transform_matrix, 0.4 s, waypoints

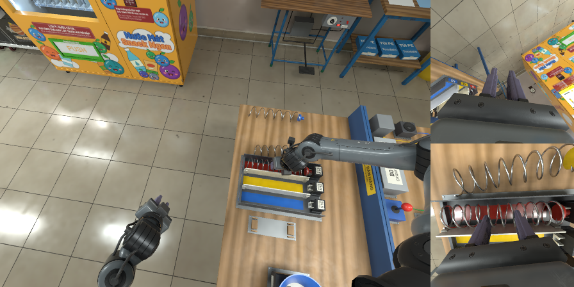R 351 -435 73, 19 -15 -97, -51 -86 3, 51. L 418 66 220, 52 -25 -82, 85 25 46, 24. Base. Camera 214 -30 940, 39 -22 -90, -49 -87 0
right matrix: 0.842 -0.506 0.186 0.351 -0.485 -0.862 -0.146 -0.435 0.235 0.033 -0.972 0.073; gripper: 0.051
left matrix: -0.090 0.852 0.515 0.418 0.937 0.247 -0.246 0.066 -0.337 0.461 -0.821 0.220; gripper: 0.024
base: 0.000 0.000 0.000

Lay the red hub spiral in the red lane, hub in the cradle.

right matrix: 0.842 -0.506 0.187 0.352 -0.485 -0.862 -0.148 -0.435 0.236 0.034 -0.971 0.069; gripper: 0.063
left matrix: -0.090 0.852 0.515 0.418 0.937 0.247 -0.246 0.066 -0.337 0.461 -0.821 0.221
